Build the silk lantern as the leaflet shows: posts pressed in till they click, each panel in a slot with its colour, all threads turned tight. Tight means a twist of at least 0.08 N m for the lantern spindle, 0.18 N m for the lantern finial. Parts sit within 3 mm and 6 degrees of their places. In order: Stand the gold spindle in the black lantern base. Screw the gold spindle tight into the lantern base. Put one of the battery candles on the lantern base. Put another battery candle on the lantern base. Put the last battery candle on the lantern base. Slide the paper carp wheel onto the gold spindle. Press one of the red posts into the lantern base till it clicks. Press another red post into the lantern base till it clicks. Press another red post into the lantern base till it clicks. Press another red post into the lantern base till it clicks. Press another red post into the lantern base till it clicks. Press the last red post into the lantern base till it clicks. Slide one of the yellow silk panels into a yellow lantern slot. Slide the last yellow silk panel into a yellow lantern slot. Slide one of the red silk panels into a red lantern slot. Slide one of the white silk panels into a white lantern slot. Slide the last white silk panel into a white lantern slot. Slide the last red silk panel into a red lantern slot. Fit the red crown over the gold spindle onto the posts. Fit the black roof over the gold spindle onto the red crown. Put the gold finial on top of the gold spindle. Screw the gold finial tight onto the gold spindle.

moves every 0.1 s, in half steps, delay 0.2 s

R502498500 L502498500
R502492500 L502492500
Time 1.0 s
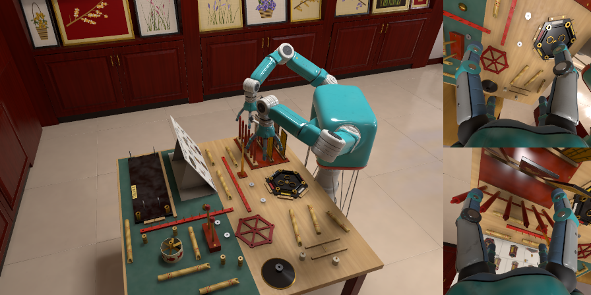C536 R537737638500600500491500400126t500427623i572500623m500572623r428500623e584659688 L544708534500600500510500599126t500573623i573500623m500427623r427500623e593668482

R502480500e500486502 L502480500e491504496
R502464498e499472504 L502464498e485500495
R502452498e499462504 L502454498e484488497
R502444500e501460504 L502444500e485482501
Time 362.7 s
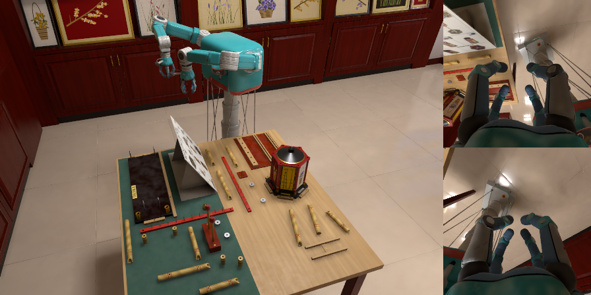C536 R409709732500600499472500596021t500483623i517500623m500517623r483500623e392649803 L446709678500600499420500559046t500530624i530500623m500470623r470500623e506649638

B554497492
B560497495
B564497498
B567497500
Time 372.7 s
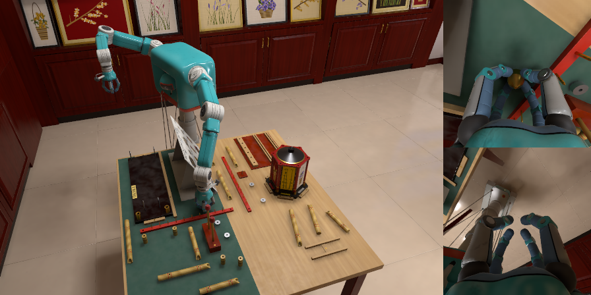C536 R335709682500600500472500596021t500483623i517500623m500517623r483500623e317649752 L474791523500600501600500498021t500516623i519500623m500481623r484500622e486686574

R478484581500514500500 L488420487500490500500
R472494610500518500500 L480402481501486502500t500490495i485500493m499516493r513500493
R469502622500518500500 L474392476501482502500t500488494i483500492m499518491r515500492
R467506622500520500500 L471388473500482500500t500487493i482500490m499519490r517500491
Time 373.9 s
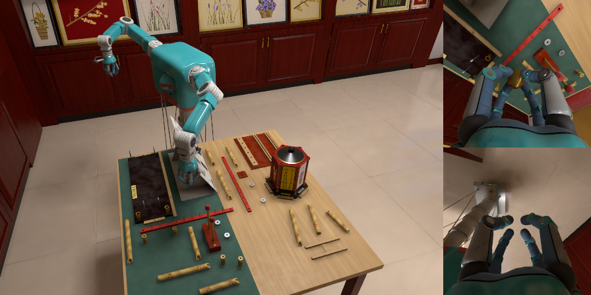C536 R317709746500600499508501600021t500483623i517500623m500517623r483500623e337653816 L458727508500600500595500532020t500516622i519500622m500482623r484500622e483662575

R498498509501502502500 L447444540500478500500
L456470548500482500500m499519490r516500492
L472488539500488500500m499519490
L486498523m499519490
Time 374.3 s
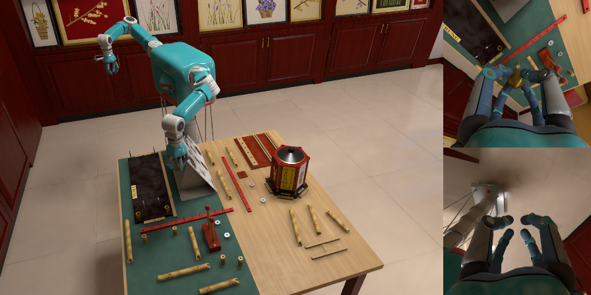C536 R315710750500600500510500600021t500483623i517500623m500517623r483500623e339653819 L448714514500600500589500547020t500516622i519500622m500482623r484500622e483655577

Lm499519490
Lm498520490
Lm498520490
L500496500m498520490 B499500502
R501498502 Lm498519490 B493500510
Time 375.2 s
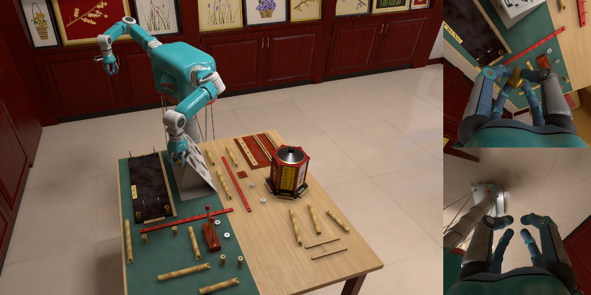C536 R317710747500600500505500600021t500483623i517500623m500517623r483500623e338653818 L458715520501600501585499553020t500516623i519500622m500482623r484500623e498654587

R500498498 L502498502i482499491m498520490 B451502572
Li482499491m498520490 B452502577
Lm498520489r515499492 B456503578
Lm498520489r515499492 B463504572
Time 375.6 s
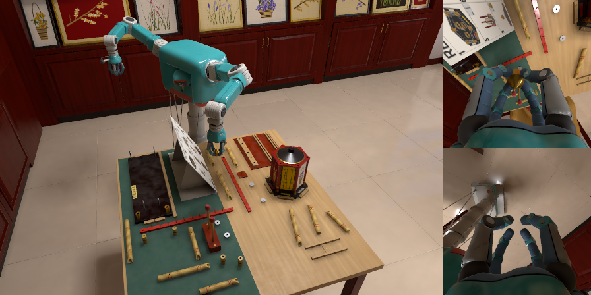C536 R327709744500600500493500600021t500483623i517500623m500517623r483500623e338653816 L496714537500600500578500563020t500516623i519500622m500482623r484500623e523654604

Lm498520489r515499492 B474505564
Lm498520489r515499492 B486505549
R498500496 Lt499487492m497520489r515499492 B501505538
L494498496i482499491m497520490 B516505537
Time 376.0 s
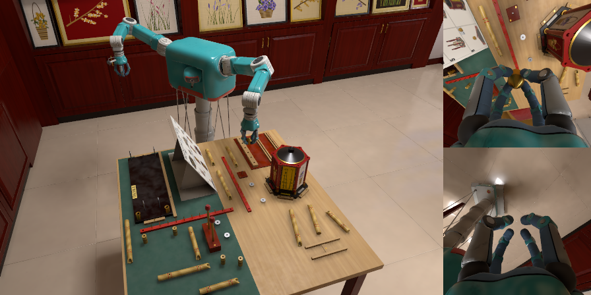C536 R337709740500600500479500598021t500483623i517500623m500517623r483500623e338653812 L532714557500600500569500573020t500516623i519500622m500482622r484500623e550654627

Li482499491m497520490 B529504538
R499498494 L497502494m497520489r515499492 B537503535
Lt499487493m497520489r515499492 B540502537
Lm497520489 B536502535
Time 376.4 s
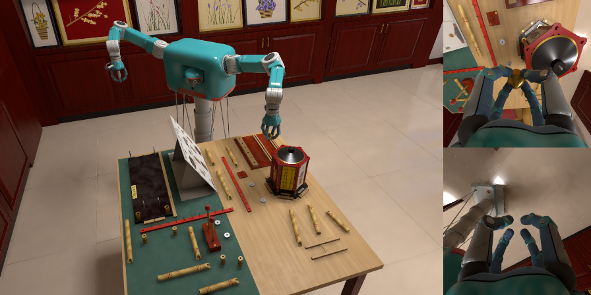C536 R336709712500600500464500593021t500483623i517500623m500517623r483500623e323653780 L557714563500600500556500583020t500516622i519500622m500482623r484500623e564654635

Li482499491m497520489r515499493 B526503519
R502496507 L502496501i482499491m497520489r515499493 B513505497
Lt499487493i482499491m497520489r515499493
Lt499487493i482499491m497520489r515499492
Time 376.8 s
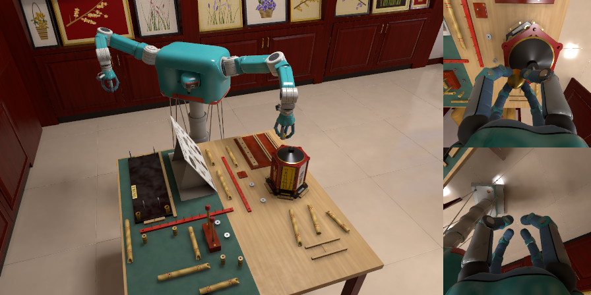C536 R332710685500600500453500588021t500483623i517500623m500517623r483500623e313653756 L571715564500600501546500589020t500516622i519500622m500482623r484500623e569654638

Lt499487493i482499491m497520489r515499492
Lt499487493i482499491m497520489r515499492
L498500499i482499491m497520489r515499493
Li482499491m497520489r515499493
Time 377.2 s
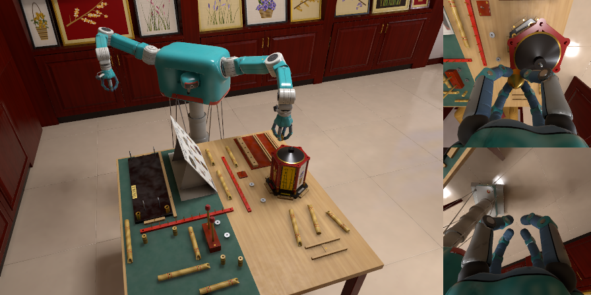C536 R331709688500600500455500589021t500483623i517500623m500517623r483500623e314653759 L567714561500600500547500588020t500516622i519500622m500482623r484500623e566654634

Li482499491m497520489r515499493
Lt499487493i482499491m497520489r515499492
Lt499487493i482499491m497520489r515499492
Lt499487493i482499491m497520489r515499492 B500500500
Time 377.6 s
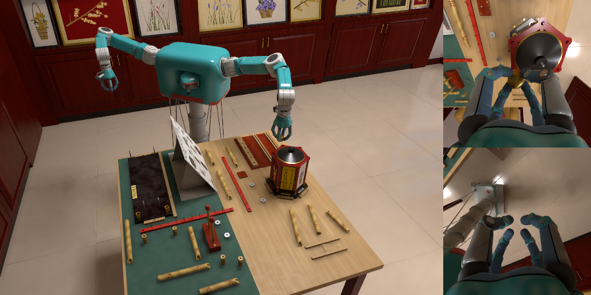C536 R331709688500600500455500589021t500483623i517500623m500517623r483500623e314653759 L566714561500600500548500588020t500516622i519500622m500482623r484500623e566654634

L499488502i482499491m497520489r515499493
L504484501i482499491m497520489r515499493
L523492500500502500500t499487493i482499491m497520488r515499492
L544510500500504500500t499487493i482499491m497521488r515499492
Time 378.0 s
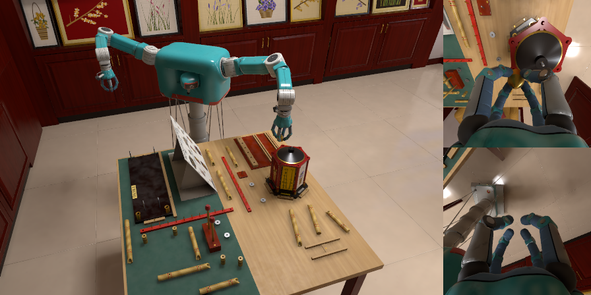C536 R331709688500600500455500589021t500483623i517500623m500517623r483500623e314653759 L566714561500600500548500588020t500516622i519500622m500482623r484500623e566654634

L561532497500504500500t499487493i482499491m496520488r515499492
L568546497500506500500t499487493i482499491m496520489r515499492
L553540497t499487493i482499491m496520489r515499492
L532524499498502499500t499487493i483499491m496520489r515499492
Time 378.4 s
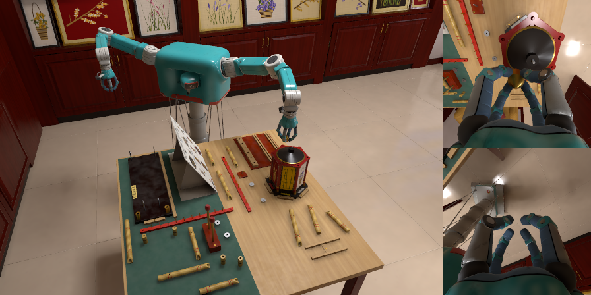C536 R331709688500600500455500589021t500483623i517500623m500517623r483500623e314653759 L577718560500600501550500587020t500516622i519500622m500482622r484500623e566658631

L513508500t499487493i483499491m496520489r515499492
Lt499487493i483499491m496520489r515499492
Lt499487493i483499491m496520489r515499492
Lt499487493i483499491m496520489r515499492
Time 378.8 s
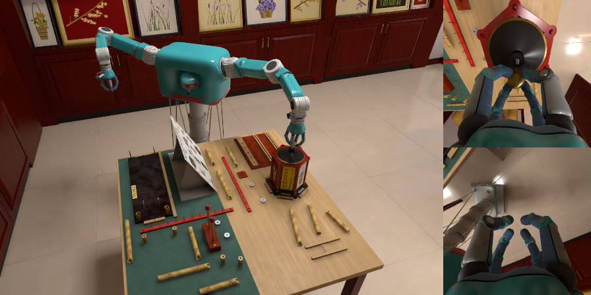C536 R331709688500600500455500589021t500483623i517500623m500517623r483500623e314653759 L583723560500600500552500586020t500516622i519500622m500482622r484500623e565661630

Lt499487493i483499491m496520489r515499492
L501496502t499487493i483499491m496520488r515499492
Lt499487493i483499491m496520488r515499492
Lt499487493i483499491m496520488r515499492
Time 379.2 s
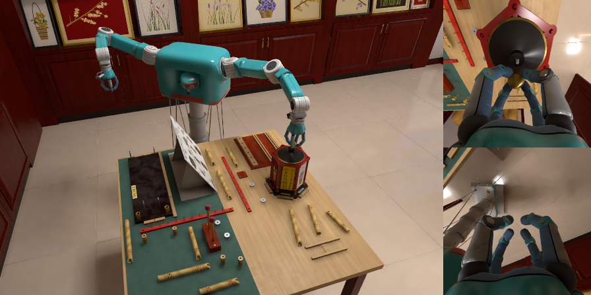C536 R331709688500600500455500589021t500483623i517500623m500517623r483500623e314653759 L582723560500600500552500586020t500516622i519500622m500482622r484500623e565661630

Lt499487493i483499491m496520489r515499492
Lt499487493i483499491m496520489r515499492
L499496502500498500500t499487493i483499491m496520489r515499492
L500500508502482501500t499487493i483499491m496520489r515499492
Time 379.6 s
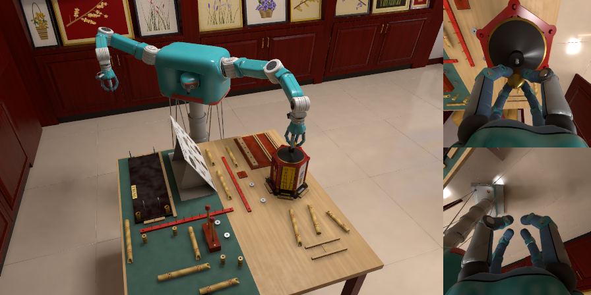C536 R331709688500600500455500589021t500483623i517500623m500517623r483500623e314653759 L583723560500600500552500586020t500516622i519500622m500482622r484500623e565661630

L497502516502464501500t499487493i483499491m496520489r515499492
L496502520500454500500t499487493i483499491m496520489r515499492
L498502520500454500500t499487493i483499491m496520489r515499492
L499506516500464500500t499487493i483499491m496520489r515499492
